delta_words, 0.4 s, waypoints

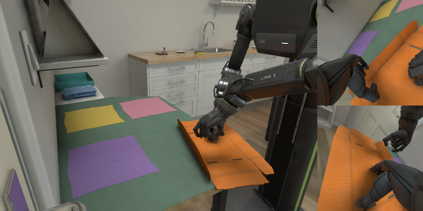R 242 422 727, -2 100 -2, -51 -2 -86, 81, tips 13 -7 103, 18 89 104, 3 90 105, -10 90 102, -24 88 86. L 170 364 605, 6 100 0, 100 -6 4, 27, tips 13 -12 90, 14 -66 91, 6 -37 63, -8 -33 56, -18 -33 50. Base. Camera 435, 0 37 93, 100 1 0

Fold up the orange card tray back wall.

R right 1 down 9 away 2 tipaway 2 tipright 1 close 1t500500501i500500500m499494501r500500500l500500500 L right 65 up 7 away 20 cw 4 tipleft 13 open 1t500500500i500499500m500500500r500500499l500500500 B500500500
